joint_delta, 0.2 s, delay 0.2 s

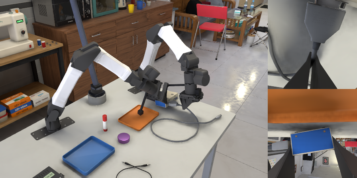R joints 62 31 99 -2 70 -29, 285 202 37, 4 81 -58, -98 -9 -20, 70. L joints 7 18 102 49 91 15, 407 248 37, 20 0 -98, -12 99 -3, 5. Camera 1012 -693 738, -63 61 -48, 69 72 1

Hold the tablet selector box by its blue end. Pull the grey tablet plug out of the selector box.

R500500500500500500490 L500504496509500499542
